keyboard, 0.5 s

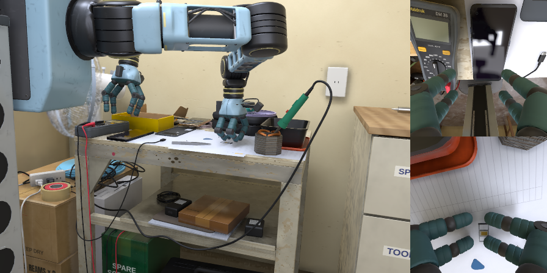R 88 220 1027, 3 100 -1, -50 0 -86, 13, tips 19 -15 109, 19 15 109, -19 14 109, -19 -14 109. L -248 137 1071, -10 97 -24, 93 0 -37, 64, tips 19 40 131, 19 -40 132, -19 -40 132, -19 40 131. Base. Camera 841, 1 19 98, 100 -3 0

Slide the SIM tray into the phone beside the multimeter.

R> d5 f2 s10 k1 l2
